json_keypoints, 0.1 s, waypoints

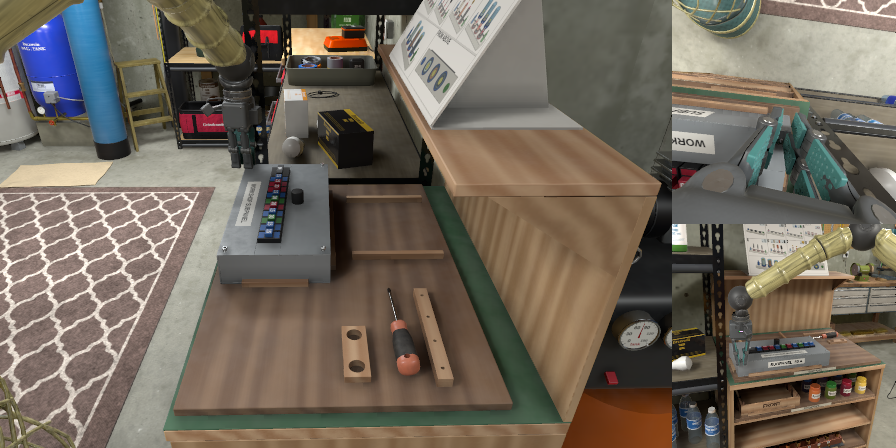R 757 242 96, 0 0 -100, 57 82 -1, 15. Camera 471 -844 558, 38 77 -50, 90 -44 1
{"arm": {"points": [757.4, 242.6, 216.3, 747.3, 227.8, 96.4, 766.9, 256.3, 96.2]}}

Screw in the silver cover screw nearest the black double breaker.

{"arm": {"points": [757.0, 241.9, 215.0, 747.3, 227.6, 95.0, 766.6, 256.0, 95.0]}}
